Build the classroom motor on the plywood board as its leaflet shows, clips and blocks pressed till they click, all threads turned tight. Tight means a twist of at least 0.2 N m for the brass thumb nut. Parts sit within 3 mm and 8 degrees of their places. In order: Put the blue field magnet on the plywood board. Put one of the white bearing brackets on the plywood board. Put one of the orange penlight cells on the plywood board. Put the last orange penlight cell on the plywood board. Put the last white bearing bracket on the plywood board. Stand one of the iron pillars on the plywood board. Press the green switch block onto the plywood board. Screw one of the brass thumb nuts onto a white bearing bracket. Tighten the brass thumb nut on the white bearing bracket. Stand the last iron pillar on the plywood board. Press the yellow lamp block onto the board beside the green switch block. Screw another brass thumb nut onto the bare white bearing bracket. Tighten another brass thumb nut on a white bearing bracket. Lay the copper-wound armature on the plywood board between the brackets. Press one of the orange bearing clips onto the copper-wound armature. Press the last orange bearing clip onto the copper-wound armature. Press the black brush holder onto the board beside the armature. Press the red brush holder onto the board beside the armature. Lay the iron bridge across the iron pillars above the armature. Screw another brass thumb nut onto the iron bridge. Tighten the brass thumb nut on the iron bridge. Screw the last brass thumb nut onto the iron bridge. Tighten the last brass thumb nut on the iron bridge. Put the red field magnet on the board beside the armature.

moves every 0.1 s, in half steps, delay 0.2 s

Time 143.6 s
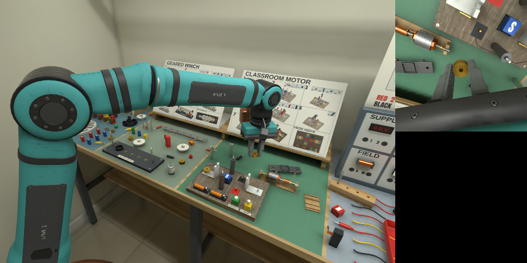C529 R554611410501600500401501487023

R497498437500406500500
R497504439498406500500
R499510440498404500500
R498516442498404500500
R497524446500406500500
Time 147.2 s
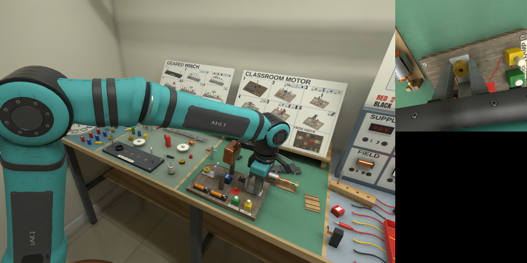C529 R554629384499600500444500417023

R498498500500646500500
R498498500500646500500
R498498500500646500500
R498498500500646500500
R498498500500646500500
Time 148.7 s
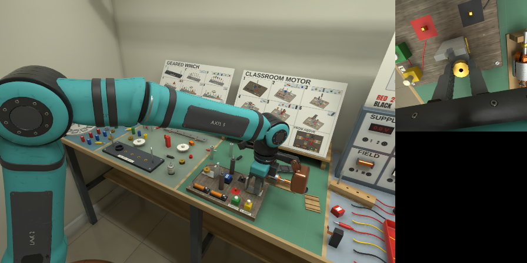C529 R554629384501600500564500577023

R498498501502644500500
R498498501502646500500
R498498501502646500500
R498498501502638500500
R498498501502600500500
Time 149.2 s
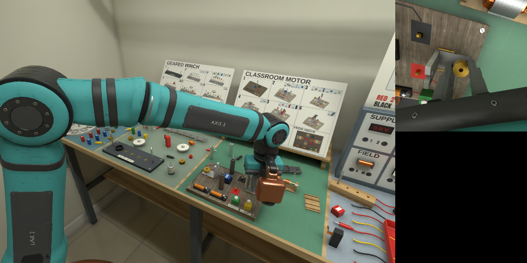C529 R554629384500600499599500484023

hold
hold
hold
hold
hold
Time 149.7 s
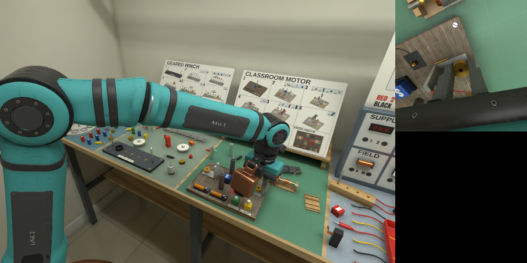C529 R554629384500600500576500435023

R498498501500500500510
R498498501500500500509
hold
hold
R499496498502474500500
R499496498502430500500
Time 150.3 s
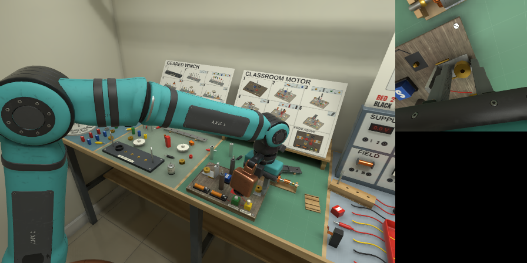C529 R554629385500600499576500435032

R499496498500388500500
R498498500500364498500
R498498500500356498500
R498498500500354498500
R499496498500354500500
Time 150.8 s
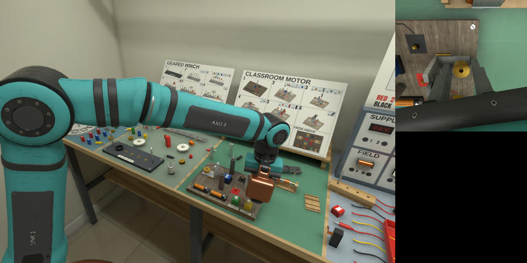C529 R554629385499600500598501480032

R496496499500354500500
R496496499500356500500
R496498499500356498500
R499496498500354498500
R499496498500354498500
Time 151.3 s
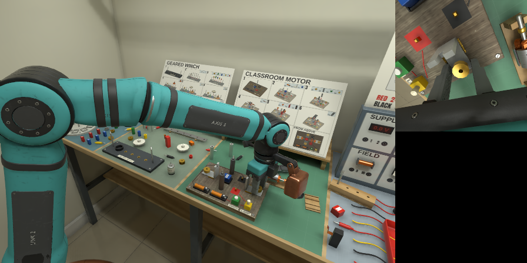C529 R554629385499600499567501574032

R499496498500354500500
R498498500502354500500
R498498500502354500500
R498498500502354500500
R499496498500354500500
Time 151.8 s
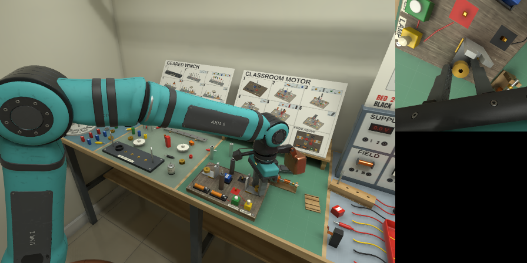C529 R554629385500600499469501595032

R499496498500354500500
R499496498500354500500
R498496500500356500500
R498498500500356500500
R498498500500354500500
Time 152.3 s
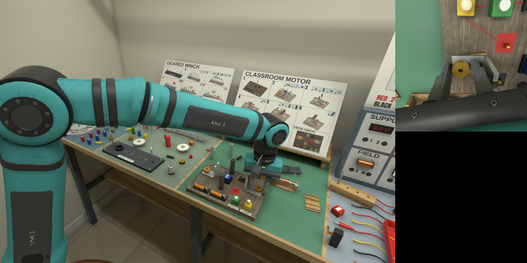C529 R554629384500600500402500521032

R498498500500354500500
R499496498500354502500
R499496498500354502500
R499496498500354502500
R498498500500380500500
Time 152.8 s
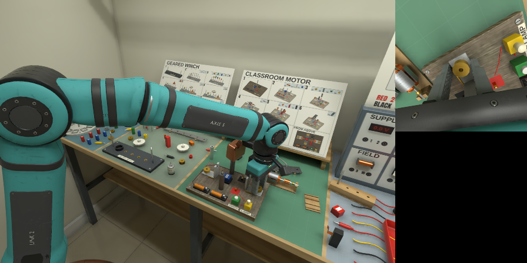C529 R554629385500600500433500426032

R498498500500424500500
hold
hold
hold
hold
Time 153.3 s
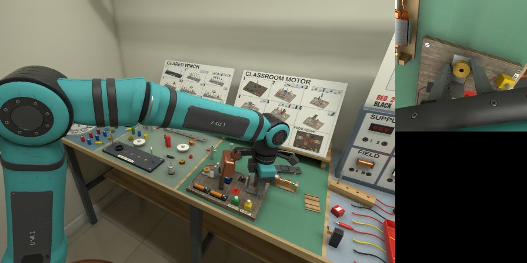C529 R554629385500600500501500400032

R498496500500500500468
hold
hold
hold
R498496500500508500500
R498496500500546500500
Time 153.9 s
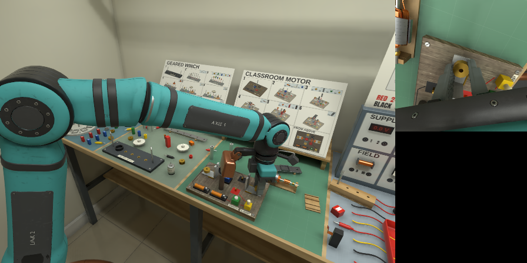C529 R554629384500600500502500400023

R498496500500592500500
R498496500500626500500
R498496500500642498500
R498496500500646498500
R498496500500646498500
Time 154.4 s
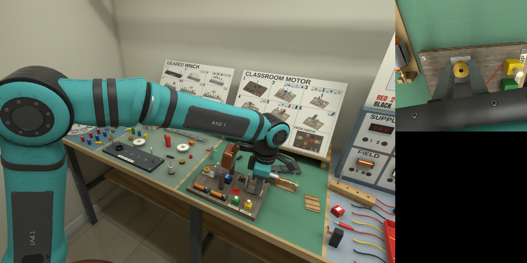C529 R554629384500600500453500412023

R498496501500646500500
R498496500500646498500
R498496500500646498500
R498496500500646498500
R498496500500646498500
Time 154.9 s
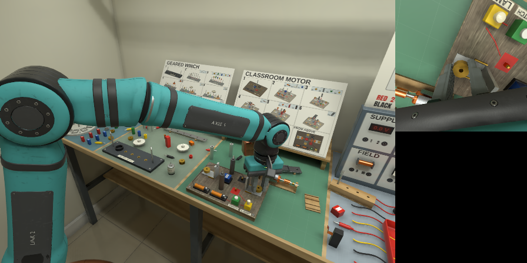C529 R554629384500600500400500496023

R498496500500646498500
R498496500500644500500
R498496500500644500500
R498496500500646500500
R498496500498646500500
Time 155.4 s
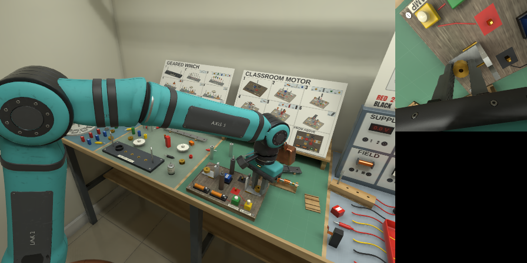C529 R554629384500600500446500584023

R498496500498646500500
R498496501498646500500
R498496501500646500500
R498496500500646500500
R498496500500646500500
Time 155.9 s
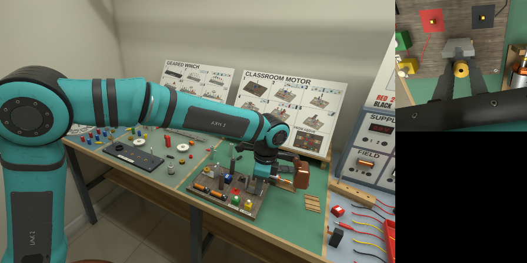C529 R554629384500600500546500589023

R498496500500646500500
R498496500500646500500
R498496501500646502500
R498496501500646502500
R498496501500638500500
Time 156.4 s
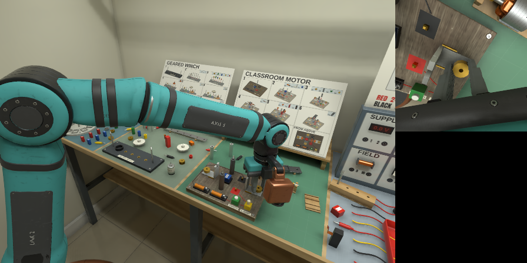C529 R554629384500600500600500504023

R498496501500598500500
R498496501502554500500
hold
hold
hold
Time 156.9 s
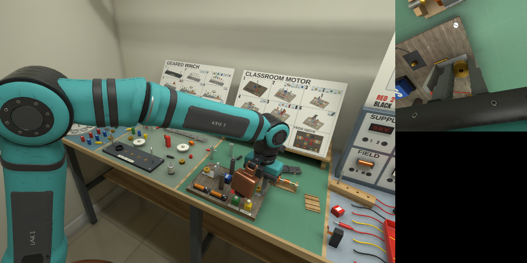C529 R554629384500600500577500436023

hold
R498496500500498500510
R498496500500498500509
hold
hold
R498498500502476500500
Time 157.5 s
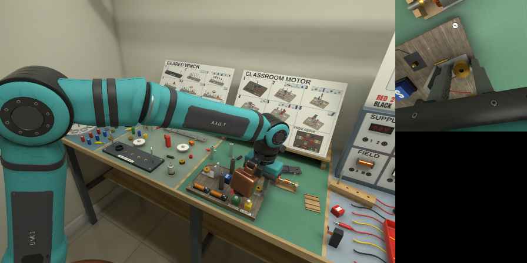C529 R554629385500600499576500435032

R498498500502432500500
R498498500500390500500
R499496498500364500500
R496496499500356500500
R496496499500354500500
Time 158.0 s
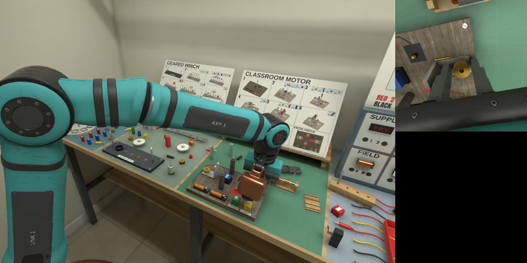C529 R554629385500600500592500460032

R496498499500354498500
R498498500500354498500
R499498498500354498500
R499496498500354500500
R499496498500354500500
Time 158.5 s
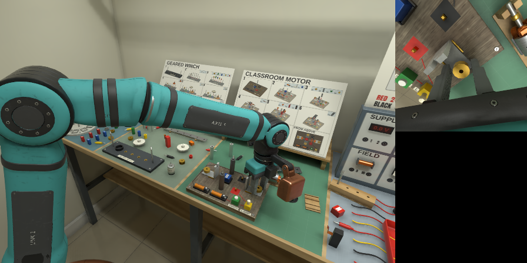C529 R554630385500600500581500559032

R498496500500354500500
R498496500502354500500
R498498500502354500500
R499498498502354500500
R499498498502354499500
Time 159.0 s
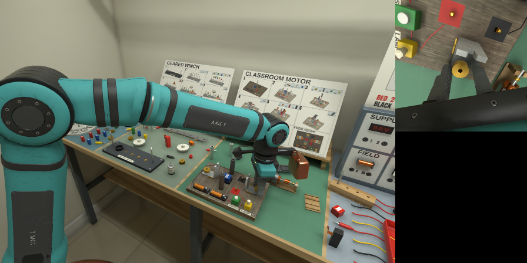C529 R554629385500600499490501599032

R499496498502356499500
R498496500500356500500
R498496500500354500500
R498498500500354500500
R499496498500354500500
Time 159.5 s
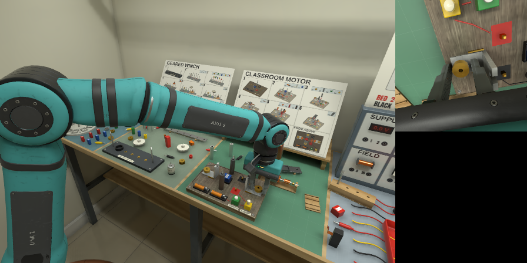C529 R554629384500600500409500541032

R499496498500354500500
R498496500500354500500
R498498500500354500500
R498498500500354500500
R498498500500354502500
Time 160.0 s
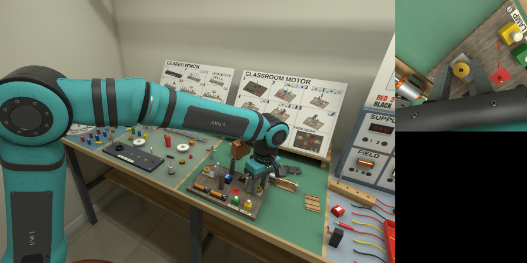C529 R554629385500600500419500442032

R498496500500380502500
R498496500500424500500
hold
hold
hold
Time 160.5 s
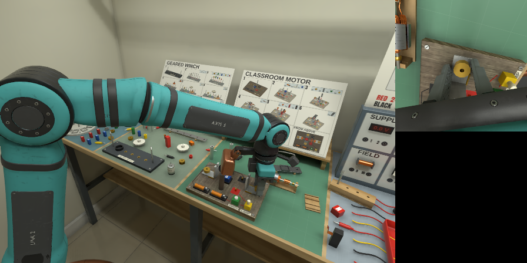C529 R554629385500600500493500400032

R499498498
R499498498500500500468
hold
hold
hold
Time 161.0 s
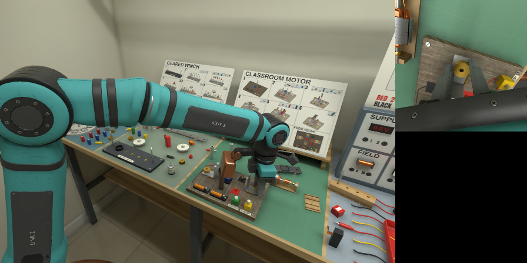C529 R554629384500600500502500400024

R498498500500508500500
R498498500500548500500
R498498500500592500500
R498498500500626500500
R498498500500640500500
R498498500500644500500
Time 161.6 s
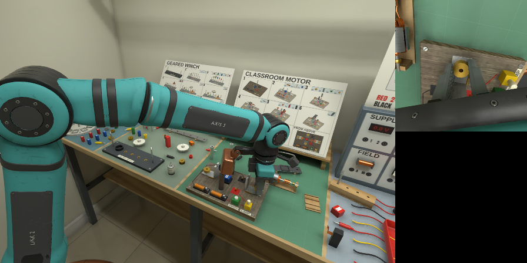C529 R554629384500600500489500401023

R498498500500646500500
R498498500500646500500
R498498500500646500500
R498498500500646500500
R498498500500646500500
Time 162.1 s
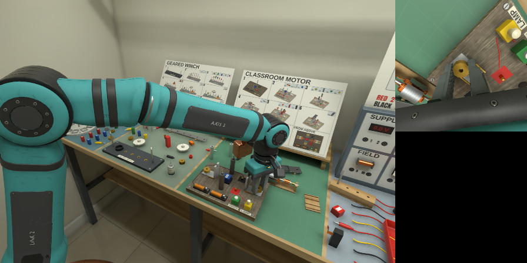C529 R554629384500600500406500465023

R498498500500646500500
R498498500500646500500
R498498500500646500500
R498498500500646500500
R498498500500646500500
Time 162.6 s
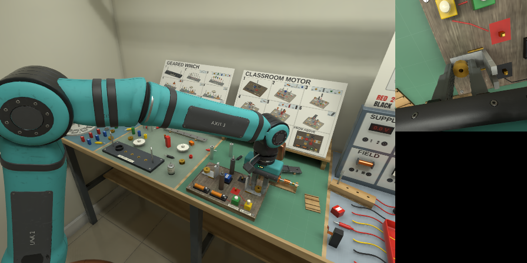C529 R554630384500600500423500564023

R498498500500646500500
R498498500500646500500
R498498500500646500500
R498498500500644500500
R498498501500644500500
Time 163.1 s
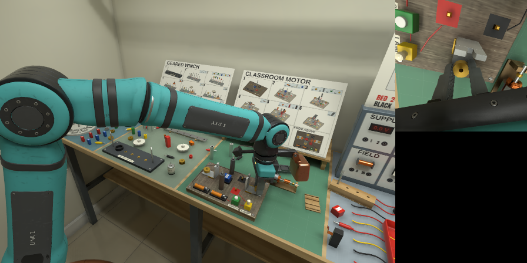C529 R554630384500600500517500599023

R498498501500646500500
R498496501500646500500
R498496500500646500500
R498498500500646500500
R498498500500646500500
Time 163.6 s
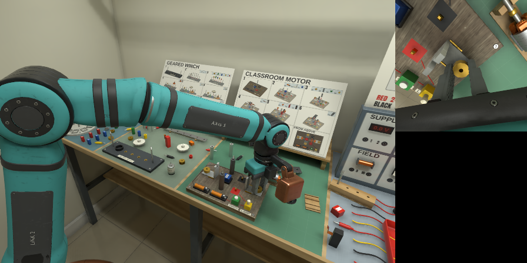C529 R554630384500600500594500535023

R498498500500638500500
R498498501500600500500
hold
hold
hold
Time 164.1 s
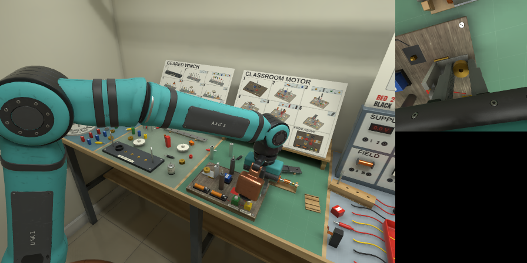C529 R554630384500600500581500442023

hold
R498496500500500500500
hold
R498496500500500500510
R498496501500498500509
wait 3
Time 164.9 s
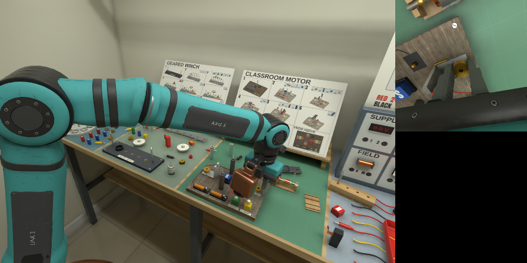C529 R554630384500600500576500435023

hold
R499498498500476500500
R497498497500432500500
R499498498500390500500
R499496498500364500500
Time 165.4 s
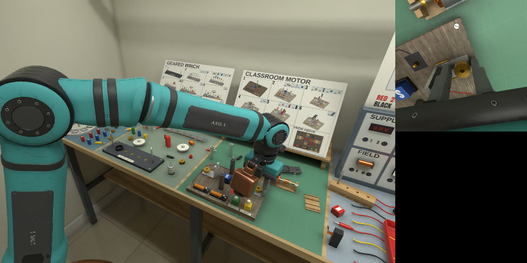C529 R554630385500600500578500437032

R499496498500356500500
R496496499500354500500
R496498499500354498500
R498498500500354498500
R499498498500354498500
